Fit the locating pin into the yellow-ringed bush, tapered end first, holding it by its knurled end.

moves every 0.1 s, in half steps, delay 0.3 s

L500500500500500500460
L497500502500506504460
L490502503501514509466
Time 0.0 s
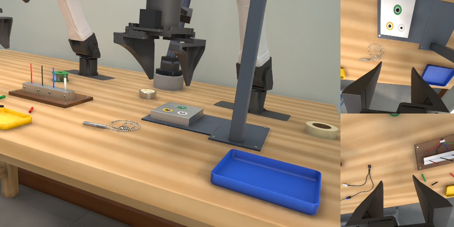C517 R393526455501600501586499449075 L505527393501600501586500450075

L480506505501530518500
L469508507499546526500
L455510506497560534500
L442512505495568538500
L435516504492572540500
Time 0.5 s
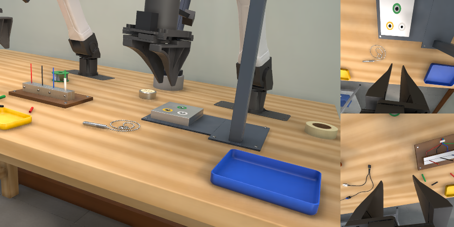C517 R393526455501600501586499449075 L503528393496600503581505441025

L430520505490572541500
L429522506488572542500
L429522506485572542500
L431522506481570542500
L433522505479570543500
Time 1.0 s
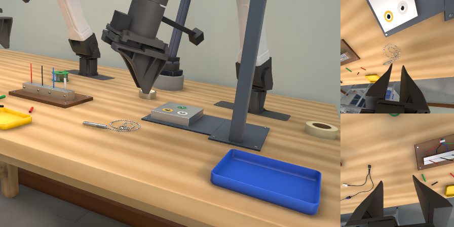C517 R393526455501600501586499449075 L489534394469595508534519408025

L440524506479568543500
L449522508477564542500
L463526508481550535500
L476530510489532521500
L485524507495518510500
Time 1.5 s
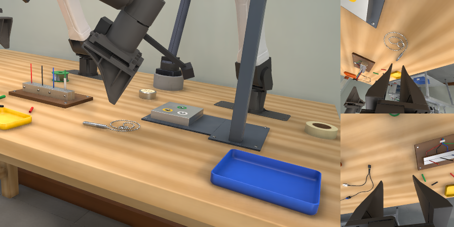C517 R393526455501600501586499449075 L477539394450585516486510401025

hold
L496512505501504502500
hold
hold
L503518501502500499500
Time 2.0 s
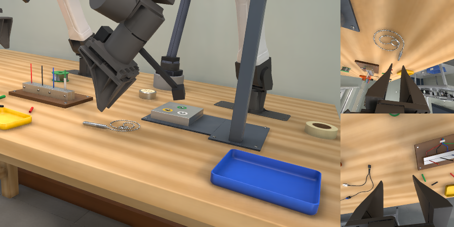C517 R393526455501600501586499449075 L473543394443580519468499405025

L509526492501496497500
L510538489501494497500
L507548489500492500500
L505554490
L505550492
L504542495501496497500
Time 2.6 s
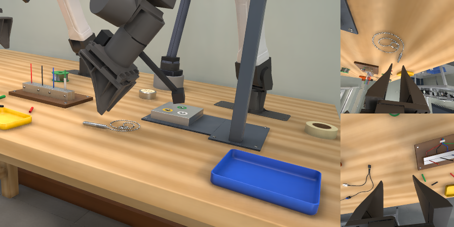C517 R393526455501600501586499449075 L474546394443580518469499405025

L504534500
L506526499
L506526499
hold
hold
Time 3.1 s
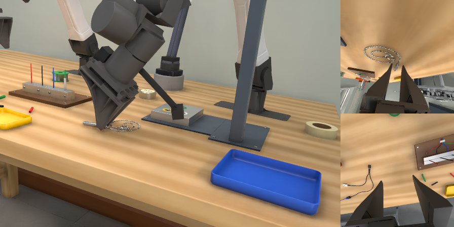C517 R393526455501600501586499449075 L474552393442580517471499404025

L506526499501500497475
hold
hold
hold
hold
hold
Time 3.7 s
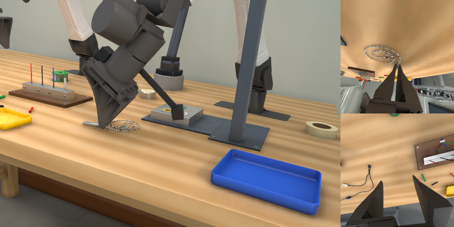C517 R393526455501600501586499449075 L474552393441579517471499404007

L505504504498500492500
L505482509498504485500
L514462508493506469500
L520444509488510453500
L524434509479516442500
L533436513475520436500
L547444520473524432500
L556450527471526433500
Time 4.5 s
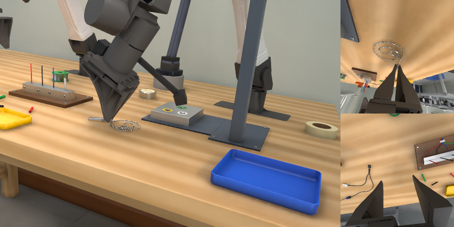C517 R393526455501600501586499449075 L476548394454587517469502405007

L559454532466528436500
L560454534464530440500
L555462532461532444500
L549468531459536448500
L546480533458538450500
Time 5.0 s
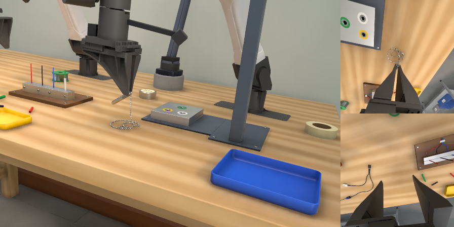C517 R393526455501600501586499449075 L488535400506600498452501412007

L542484535458540453500
L540486534456542459500
L537488534455544460500
L531498532457546460500
L525508529462544465500
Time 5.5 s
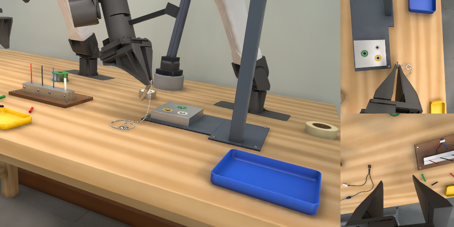C517 R393526455501600501586499449075 L496531406535588468433500426007

L518510522473532474500
L512512516
L505508509491508494500
L502508503
hold
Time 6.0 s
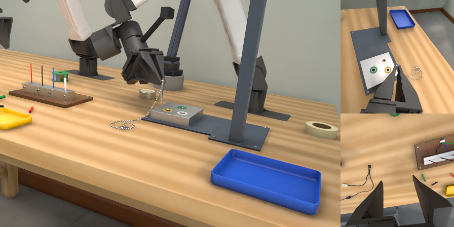C517 R393526455501600501586499449075 L502532413540564435414504450007

hold
hold
hold
L507504503497504499500
L511506507
L515508510496506500500
